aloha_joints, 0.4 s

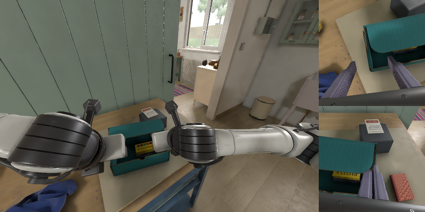R joints 80 30 -80 129 -143 92 80, 495 -38 116, 74 17 -65, 22 -98 -1, 2. L joints 107 38 -92 138 -106 97 109, 405 140 123, 54 9 -84, 18 -98 0, 79. Torso joints 258. Base. Camera 160 -5 451, 86 -5 -51, -6 -100 0
[1.871, 0.657, -1.607, 2.405, -1.846, 1.687, 1.902, 0.62, 1.393, 0.522, -1.388, 2.247, -2.488, 1.610, 1.393, 0.01, 0.258, 0.000, 0.000, 0.000]

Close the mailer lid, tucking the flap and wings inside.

[1.944, 0.791, -1.403, 2.278, -1.424, 1.678, 1.632, 0.97, 1.392, 0.519, -1.391, 2.244, -2.487, 1.610, 1.392, 0.00, 0.258, 0.000, 0.000, 0.000]
